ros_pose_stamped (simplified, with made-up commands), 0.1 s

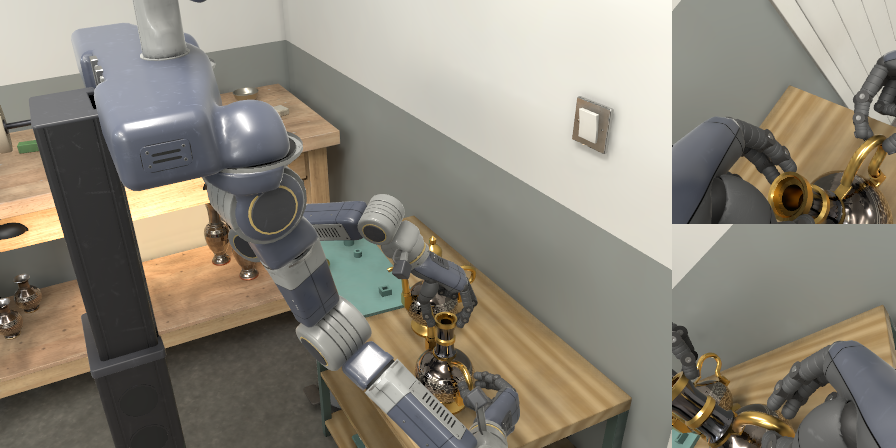R 429 -215 129, 4 97 -26, 100 -4 0, 16, tips 15 30 124, 24 61 126, 6 62 125, -10 40 66, -21 39 59. L 435 -111 202, 0 1 -100, -91 42 0, 37, tips 20 -21 124, 24 -73 125, 5 -73 125, -10 -43 56, -22 -42 51. Base. Camera -113 -955 969, 33 81 -49, 91 -40 -6
right_pose: {position: {x: 0.4290, y: -0.2151, z: 0.1292}, orientation: {x: -0.570, y: -0.552, z: -0.439, w: 0.422}}
right_gripper: {position: 0.0164}
right_thumb: {thumb_x: 0.0150, thumb_y: 0.0303, thumb_z: 0.1242}
right_index: {index_x: 0.0236, index_y: 0.0614, index_z: 0.1258}
right_middle: {middle_x: 0.0065, middle_y: 0.0620, middle_z: 0.1249}
right_ring: {ring_x: -0.0097, ring_y: 0.0402, ring_z: 0.0663}
right_little: {little_x: -0.0212, little_y: 0.0389, little_z: 0.0595}
left_pose: {position: {x: 0.4347, y: -0.1108, z: 0.2016}, orientation: {x: -0.540, y: 0.841, z: 0.003, w: 0.001}}
left_gripper: {position: 0.0366}
left_thumb: {thumb_x: 0.0198, thumb_y: -0.0214, thumb_z: 0.1242}
left_index: {index_x: 0.0243, index_y: -0.0731, index_z: 0.1254}
left_middle: {middle_x: 0.0051, middle_y: -0.0729, middle_z: 0.1249}
left_ring: {ring_x: -0.0103, ring_y: -0.0430, ring_z: 0.0559}
left_little: {little_x: -0.0221, little_y: -0.0423, little_z: 0.0507}
base: {forward: 0.0000, left: 0.0000, turn_left: 0.000}

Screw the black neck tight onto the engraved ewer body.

right_pose: {position: {x: 0.4290, y: -0.2154, z: 0.1292}, orientation: {x: -0.570, y: -0.551, z: -0.439, w: 0.422}}
right_gripper: {position: 0.0137}
right_thumb: {thumb_x: 0.0150, thumb_y: 0.0332, thumb_z: 0.1243}
right_index: {index_x: 0.0236, index_y: 0.0616, index_z: 0.1259}
right_middle: {middle_x: 0.0065, middle_y: 0.0621, middle_z: 0.1249}
right_ring: {ring_x: -0.0097, ring_y: 0.0402, ring_z: 0.0664}
right_little: {little_x: -0.0210, little_y: 0.0390, little_z: 0.0595}
left_pose: {position: {x: 0.4339, y: -0.1107, z: 0.1994}, orientation: {x: -0.537, y: 0.843, z: 0.003, w: 0.001}}
left_gripper: {position: 0.0412}
left_thumb: {thumb_x: 0.0198, thumb_y: -0.0180, thumb_z: 0.1242}
left_index: {index_x: 0.0243, index_y: -0.0756, index_z: 0.1254}
left_middle: {middle_x: 0.0050, middle_y: -0.0753, middle_z: 0.1249}
left_ring: {ring_x: -0.0106, ring_y: -0.0425, ring_z: 0.0557}
left_little: {little_x: -0.0217, little_y: -0.0423, little_z: 0.0506}
